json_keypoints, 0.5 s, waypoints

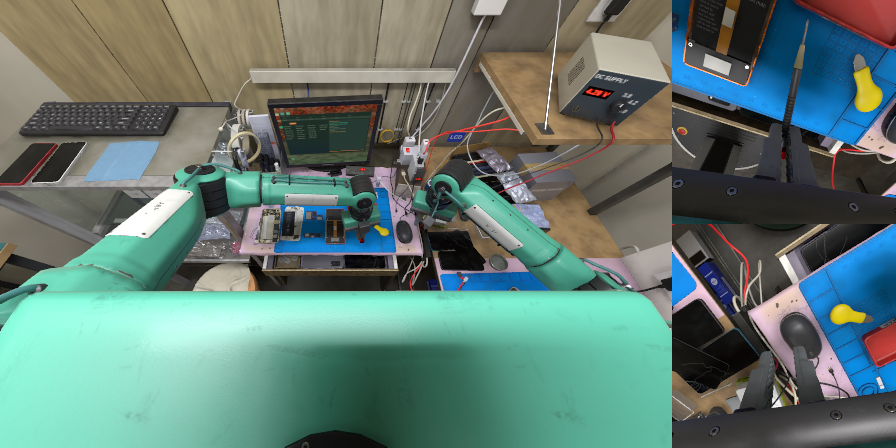R 474 -272 153, 0 1 -100, 36 93 1, 20. L 465 -85 83, -11 -8 -99, 22 -97 5, 6. Base. Head 0 60. Camera 122 -3 765, 50 0 -87, 0 -100 0
{"right": {"points": [473.5, -273.1, 273.0, 466.8, -290.9, 152.8, 481.0, -253.5, 153.1]}, "left": {"points": [479.0, -75.9, 202.3, 468.3, -98.0, 84.2, 462.5, -72.8, 82.8]}, "base": [0.0, 0.0, 0.000], "head": [-0.001, 1.049]}

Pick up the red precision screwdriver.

{"right": {"points": [505.8, -246.2, 252.9, 467.2, -245.1, 137.5, 488.4, -211.2, 137.7]}, "left": {"points": [476.6, -30.3, 229.2, 478.1, -87.7, 123.4, 461.1, -77.9, 119.7]}, "base": [0.0, -0.1, 0.000]}
